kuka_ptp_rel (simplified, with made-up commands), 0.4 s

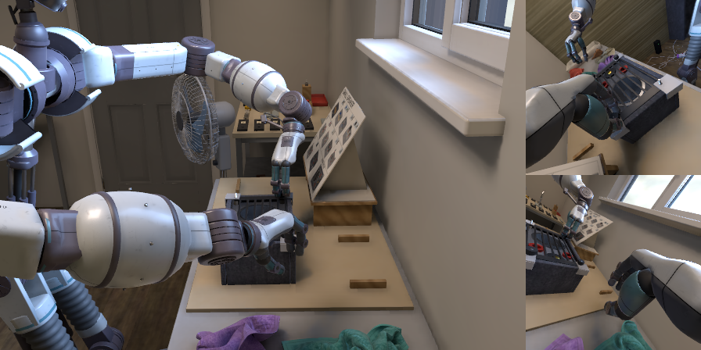R joints 88 76 -99 113 129 -11 -55, 631 -267 1035, 32 35 -88, 59 66 47, 36, tips 21 29 153, 34 86 155, 9 86 154. L joints 99 50 -105 95 126 -56 -72, 635 167 1006, 0 -3 -100, 18 98 -3, 8, tips 28 -44 152, 35 -77 154, 7 -70 153. Torso joints 551. Base. Camera 606 -1193 1588, -2 93 -37, 100 1 -3

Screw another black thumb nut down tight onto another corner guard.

R: PTP_REL {A1 0.71, A2 0.14, A3 -0.55, A4 0.38, A5 -0.69, A6 0.19, A7 0.74}
L: PTP_REL {A1 -0.32, A2 -3.33, A3 0.88, A4 -4.36, A5 2.43, A6 -9.93, A7 -12.33}
L: GRIP(0.0)
L: SET_thumb({thumb_x -1.7, thumb_y 0.0, thumb_z 0.0})
